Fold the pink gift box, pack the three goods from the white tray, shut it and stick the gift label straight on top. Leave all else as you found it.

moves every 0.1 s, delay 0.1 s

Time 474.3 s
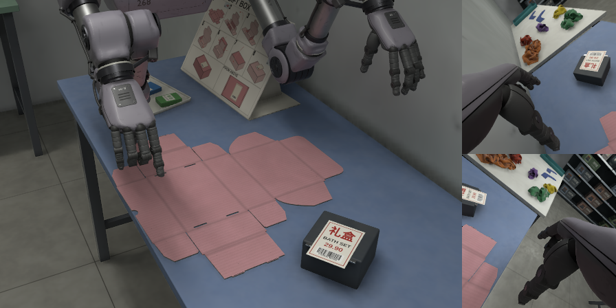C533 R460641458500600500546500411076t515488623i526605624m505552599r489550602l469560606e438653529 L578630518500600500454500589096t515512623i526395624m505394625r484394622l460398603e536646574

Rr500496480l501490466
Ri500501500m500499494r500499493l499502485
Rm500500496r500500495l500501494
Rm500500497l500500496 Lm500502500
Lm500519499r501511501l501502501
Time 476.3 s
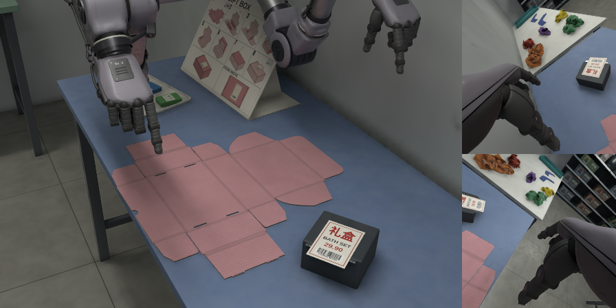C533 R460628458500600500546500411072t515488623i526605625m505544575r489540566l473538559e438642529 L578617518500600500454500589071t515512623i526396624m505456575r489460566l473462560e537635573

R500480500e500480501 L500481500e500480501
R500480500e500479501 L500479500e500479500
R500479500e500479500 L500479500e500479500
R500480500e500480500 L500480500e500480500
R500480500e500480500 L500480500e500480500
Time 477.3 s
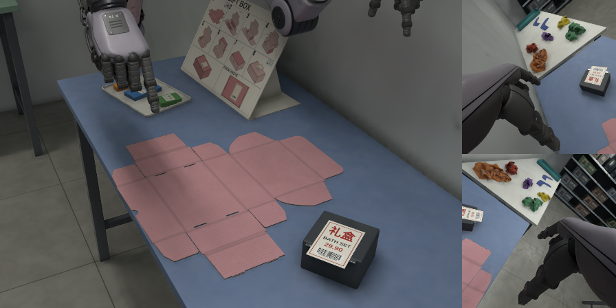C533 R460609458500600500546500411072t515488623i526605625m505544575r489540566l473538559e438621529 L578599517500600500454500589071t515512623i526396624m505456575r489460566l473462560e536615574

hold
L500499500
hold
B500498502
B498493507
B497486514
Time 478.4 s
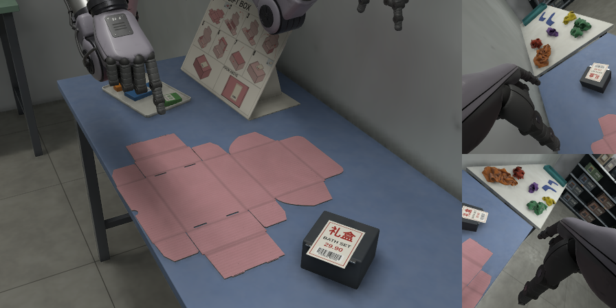C533 R462609456500600500554500416072t515488623i526605625m505544575r489540566l473538559e433621525 L574599526500600500446500584071t515512623i526396624m505456575r489460566l473462560e527615578

B491449552
B491444557
B490440560
B489435565
B489434567
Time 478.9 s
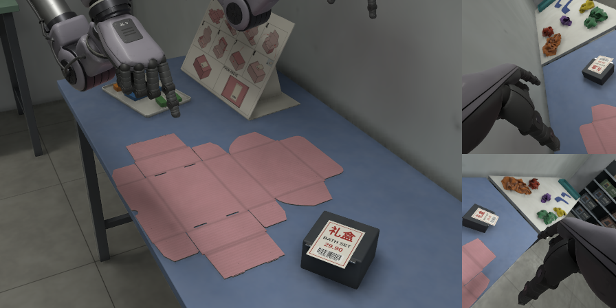C533 R466609451500600500570500429072t515488623i526605625m505544575r489540566l473538559e424621513 L562599543500600500430500571071t515512623i526396624m505456575r489460566l473462560e506615584

B489431570
B489431570
B489428573
B489427574
B489429572
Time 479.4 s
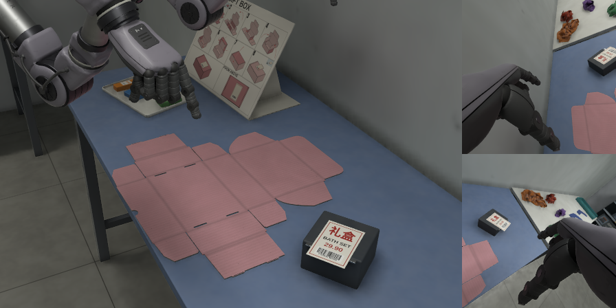C533 R473609447500600500586500449072t515488623i526605625m505544575r489540566l473538559e416621495 L541599560500600500414500551071t515512623i526396624m505456575r489460566l473462560e476615585

B489431571
B489434567
B489435565
B490439561
B491443558
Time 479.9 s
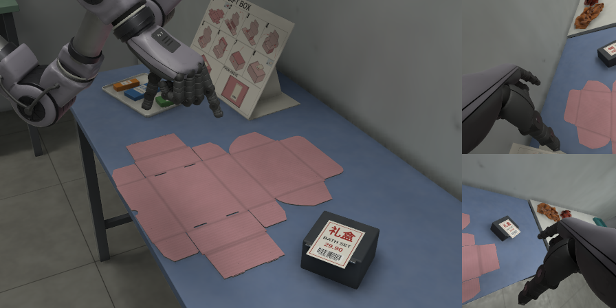C533 R480609444500600500596500474072t515488623i526605625m505544575r489540566l473538559e413621477 L517599572500600500404500527071t515512623i526396624m505456575r489460566l473462560e448615579

B491449552
B492455547
B492459543
B493465536
B494471528
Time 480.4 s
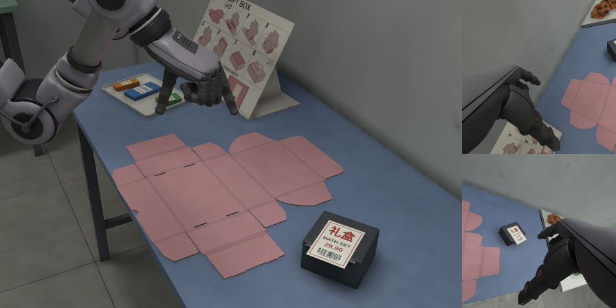C533 R486609444500600500600500493072t515488623i526605625m505544575r489540566l473538559e414621462 L498599576500600500400500507071t515512623i526396624m505456575r489460566l473462560e428615570

B496478522
B497486515
B498493508
hold
hold
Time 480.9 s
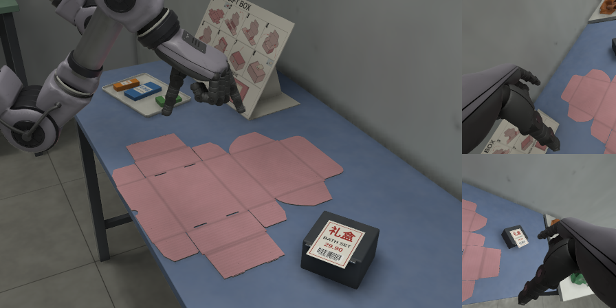C533 R489609444500600500600500500072t515488623i526605625m505544575r489540566l473538559e415621457 L490599576500600500400500500071t515512623i526396624m505456575r489460566l473462560e421615565

hold
hold
hold
R490518508501493498500t500503501i500497501 L500520491497503501500
R480536515502487496500t500507501i499493501 L501540482494506502500
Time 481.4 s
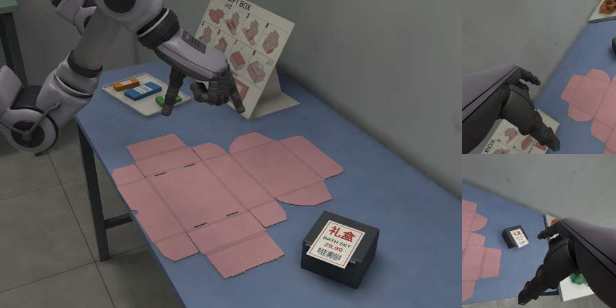C533 R489610444501600500600499502072t515488623i526605625m505544575r489540566l473538559e415621457 L491599576500600500400500500071t515512623i526396624m505456575r489460566l473462560e421615565

R473544518503484496500t500509501i499490501 L498550479493507503500
R475543518503484495500t500510500i499490500 L500549479493507503500
R477541518503484495500t500510499i499490498 L502547479493507503500
R476543519504484496500t500511493i499490493 L501548478492507503500
R476543518504484496500t500509492i499491491 L500548478492507502500
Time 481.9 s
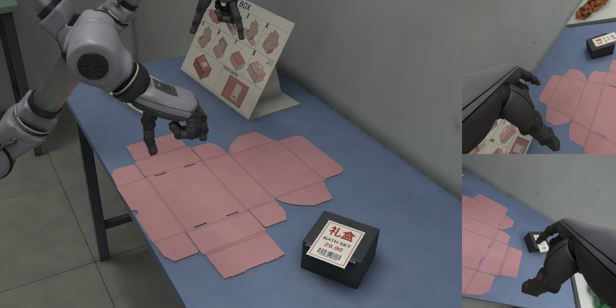C533 R476633454508599506595490530048t515503624i524589625m505544575r489540566l473538559e392637458 L491625564493599487401495514071t515512623i526396624m505456575r489460566l473462560e410626563

R476542517503484495500i500496493 L500548479493507502500
R476541517503484495500t500504493i500497494 L501547479493507502500
R477542518503484496500t500505500i500496500m500500499r500500499 L501548479493507502500
R476543518503484496500t500500499i500499499r500501500 L501548479492507502500
R476543517504485495500t500500498i500500498 L501547479493507502500
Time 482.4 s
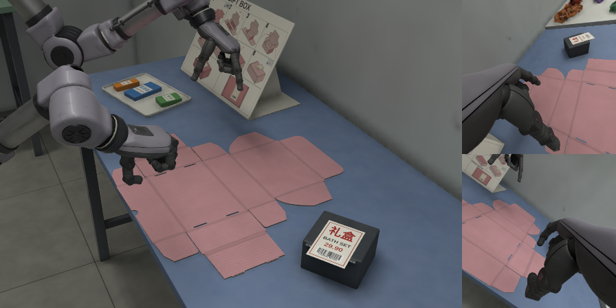C533 R463656464513598515580481556034t515513615i524580616m505544574r489540566l473538559e368644455 L491651552486596475404493528071t515512623i526396624m505456575r489460566l473462560e401632560

R476543517504484495500i500501498 L501548479493507502500
R477542517503484496500m500500501 L501548479493507503500
R478542518503484496500 L502548479493507503500
R478542518503485495500r500499500 L502547479493506502500
R476543517503484495500 L501548478493506502500
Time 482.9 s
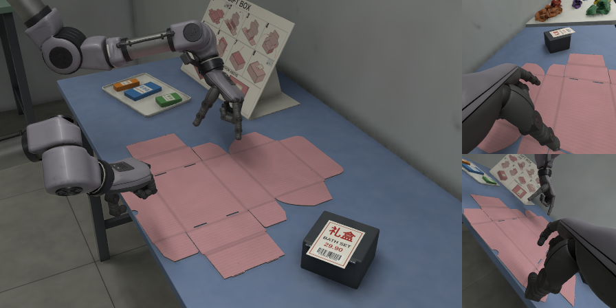C533 R450679474515596525558471576035t516512612i524580614m505544574r489541566l473538559e352645452 L491677540477591465409493542071t515512623i526396624m505456575r489460566l473462560e401632559

R477540516503485496500 L501544480493506502500
R488523509502491497500 L502526488496504500500
R497507503
L501501500500500500500
R499500500500500501500
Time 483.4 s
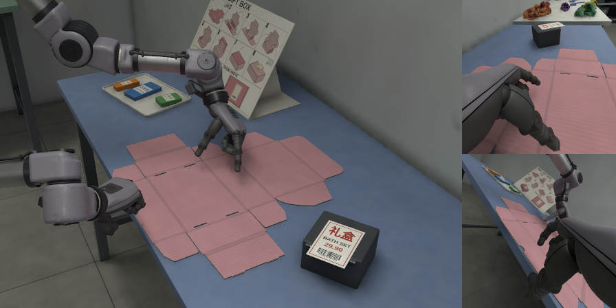C533 R443692479516594530543465583035t516512612i524580614m505544575r489540566l473538559e348645451 L491692533472587459413495549071t515512623i526396624m505456575r489460566l473462560e407628558

hold
hold
hold
L498512499
L497523498500499500500
L497522498
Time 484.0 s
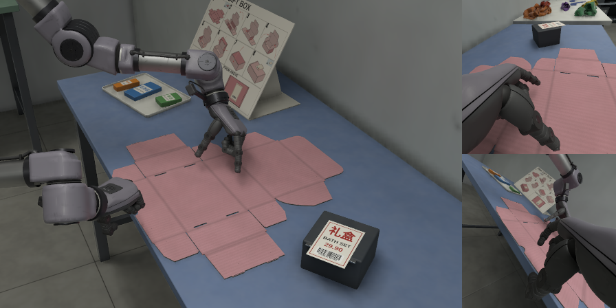C533 R442692479516594530543466583035t516512612i524580614m505544575r489540566l473538559e348645451 L491694533472587459413495549071t515512623i526396624m505456575r489460566l473462560e408627558

L498516499
L498511500
L496509500
R500500500
hold
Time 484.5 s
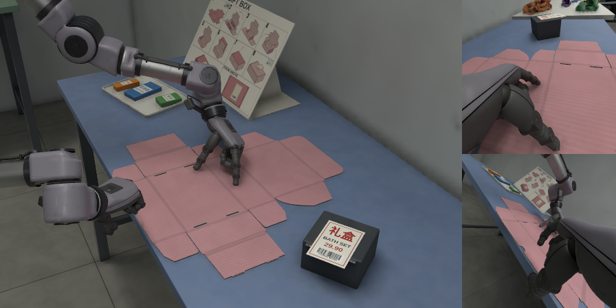C533 R443692480516594530543466583035t516512612i524580614m505544575r489540566l473538559e348645451 L490702532473587458412496548072t515512623i526395624m505456575r489460566l473462560e410625559

hold
L492505497
L486505494
L482505491
L481505491
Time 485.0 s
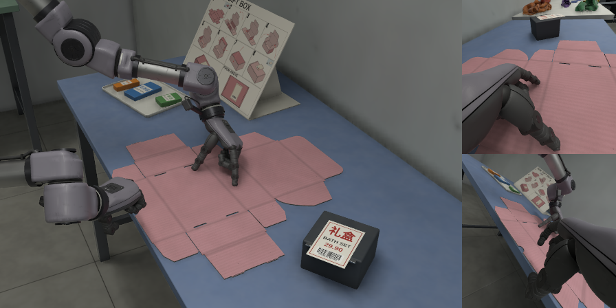C533 R443692480516594530543466583035t516512612i524580614m505544575r489540566l473538559e348645451 L489702531473587459412496548073t515513623i526393624m505456575r489460566l473462560e407628558

L482504492i499504501
L483504492i499506502
L488504495i499508502
L493504497i499509503
L495504499t499498501i499510503
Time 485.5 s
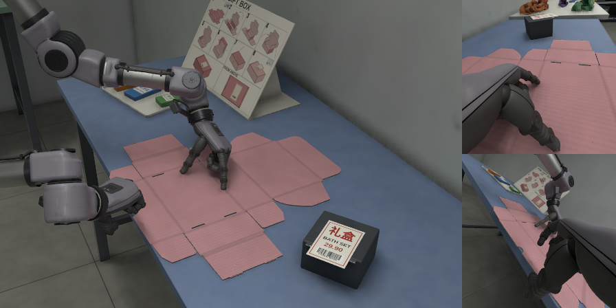C533 R443692480516594530543466583035t516512612i524580614m505544575r489540566l473538559e348645451 L482702528473587459412495548073t515513623i526393624m505456575r489460566l473462560e399633555

Li499512503
Li499513503
R499501501 Li499514503
R502508511 L495506500i499514503
R506515521499499500500 L495508500t500497501
R508518526 Lt500496501
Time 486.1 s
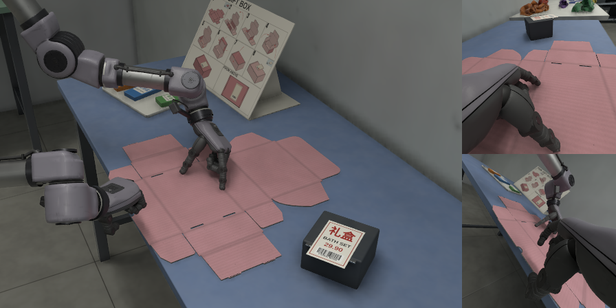C533 R443693481516594530543466584035t516512612i524580614m505544575r489540566l473538559e349645453 L483702528474587458412496547073t515514622i526397625m505456575r489460566l473462560e399633555

R508520525499499501500 L494509500
R505520517 Lt499494502
R504518509
R505511505 L493508500502500502500t498493502
R507502505 Lt498492502
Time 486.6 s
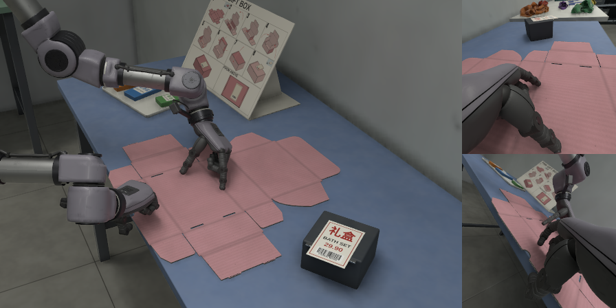C533 R448704492514594530542467585035t516512612i524580614m505544575r489540566l473538559e356644462 L483702528474587457412497548073t516515622i526398625m505456575r489460566l473462560e399633555

R506494504
R503489502 Lt498491503
R505490501t499501500 Li499512503
R510492501 Lt498490503
R516487496499498500500t498502500
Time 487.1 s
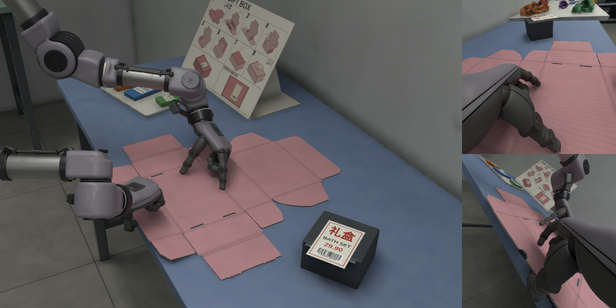C533 R451702494514595529542467585036t517511613i524580614m505544575r489540566l473538559e359644464 L483702528474587458412497547072t516514622i526397625m505456575r489460566l473462560e399633555

R521480491498496500500t496503499
R515484491t496503499
R505492495t496503499 Lt495491502
Lt494490502
Rt496502499 Lt493490502
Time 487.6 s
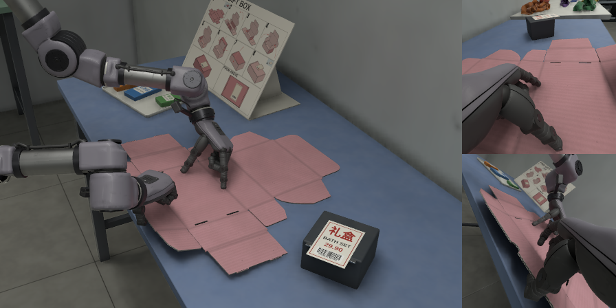C533 R457696491513595529540469586035t516512613i524580614m505544575r489540566l473538559e365644462 L483701528473587459412495547071t519513623i526398625m505456575r489460566l473462560e399633555

R500498498499499500500 Lt493490502
R502493502500493500500 Lt492490502
R504488507501487500500 Lt492490502
R506485509501484499500 L492512499t492490502
R507486511501484499500 L492512499t492490502
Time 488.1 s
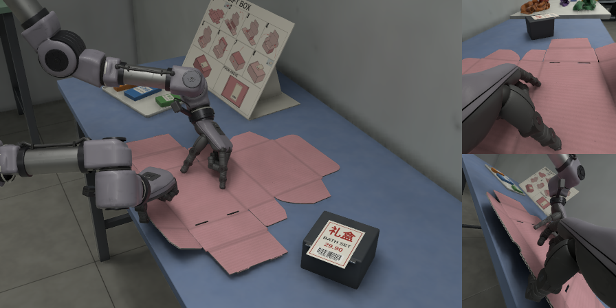C533 R458694493510595530532468589035t515512613i524580614m505544575r489540566l473538559e369643462 L483701528473587459412495547070t517513623i525399626m505456575r489460566l473462560e399633555

R510487512502486500500t498503498
R511488513502490500500
R512489513503493500500 L492512499t493491501
R512491513503495500500t500503499 Lt493491501
R513493511503497500500 Lt492492501
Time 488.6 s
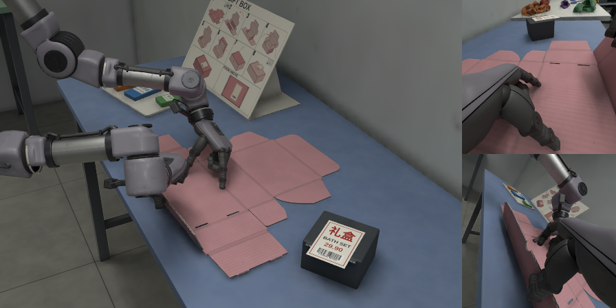C533 R463688498504594535512465593035t514512612i524580614m505544575r489540566l473538559e382640463 L483702528475587458411497546069t515512623i525400626m505456575r489460566l473462560e399633555

R512495510503498499500 Lt492493501
R508497506t499503499
L492512500t493494500
hold
Rt499502500 Lt493494500
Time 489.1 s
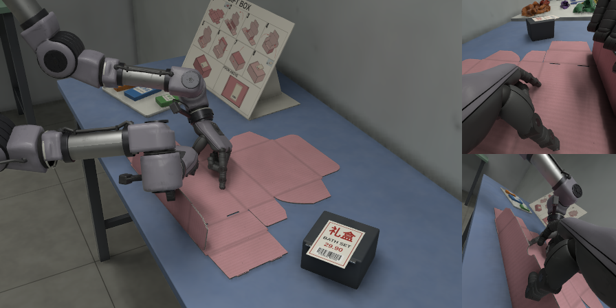C533 R468686502504592538509462592034t516513612i524580614m505544575r489540566l473538559e388638464 L483702528475587458411497546069t515512623i525400626m505456575r489460566l473462560e399633555

hold
Lt493494501
hold
hold
Rt498501501
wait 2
Lt493494500
hold
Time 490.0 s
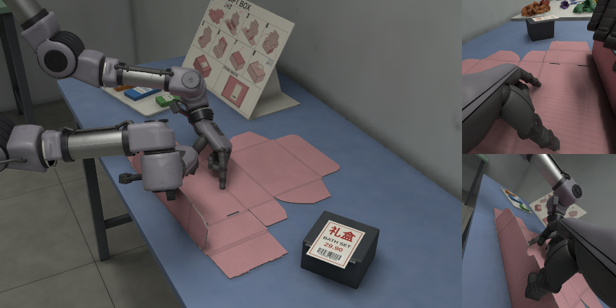C533 R468686502504592538509462592034t516513613i524580614m505544575r489540566l473538559e388638464 L483702528475587458411497546069t515512622i525400626m505456575r489460566l473462560e399633555

hold
R505502503501500500500
R512503506502500500500t498501500
R515503507503499500500
R515504505503499499500 Lt494495501
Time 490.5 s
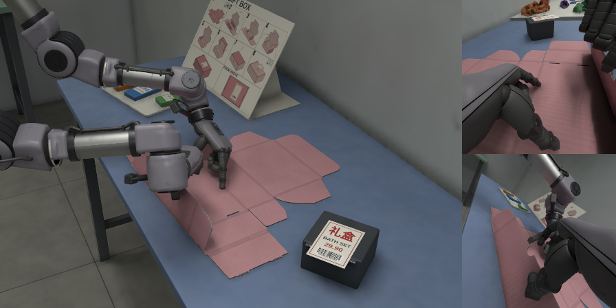C533 R471687504503592539509460591034t516513613i524580614m505544575r489540566l473538559e391637464 L483702528474587458412496547069t515512622i525399626m505456575r489460566l473462560e399633555

R514506504502500499500
R512508504502500500500t497500500
R511509503502500500500
R508508500
R498499489499500499500t495499500
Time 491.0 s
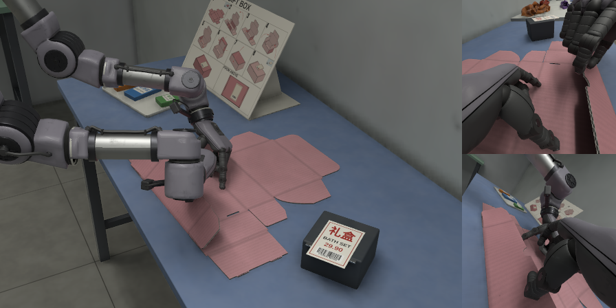C533 R478690506503590543509457590033t518514612i524580614m505544575r489540566l473538559e401632463 L483702528475587458412497546069t515512622i525400626m505456575r489460566l473462560e399633555

R486490476498499499500
R479492464499497500500t494497501
R481500458501496500500
R487505453502495500500 Lt494495500
R493508452504495500500t500499500
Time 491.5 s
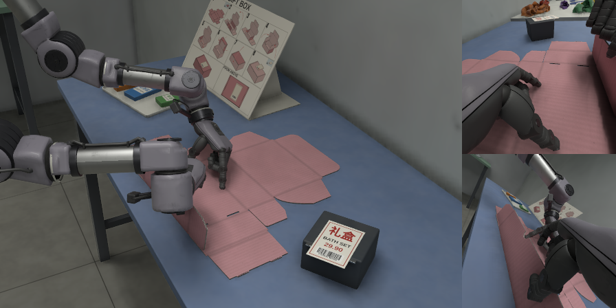C533 R472687490503591542505458591035t512512613i524580614m505544575r489540566l473538559e394636454 L483702528475587458412497547069t515512623i525400626m505456575r489460566l473462560e399633555

R501510452506494501500t502500500
R507512454506494501500t503500500 Lt494494501
R507507468504496500500t503501500
R501503486502499500500
hold
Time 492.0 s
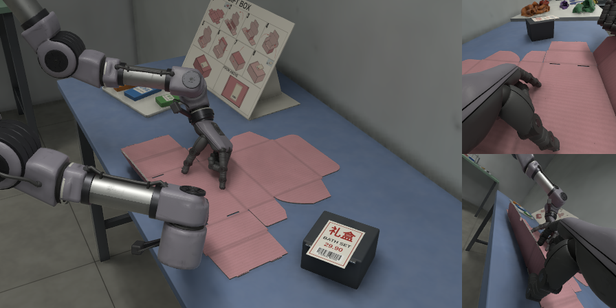C533 R474691469499587550497450587035t515512613i524580614m505544575r489540566l473538559e407627438 L483702528475587458412497547069t515513622i525401626m505456575r489460566l473462560e399633555

hold
Lt495495501
Lt495495500
R497501500
R496502500
R496502500 Li499509502
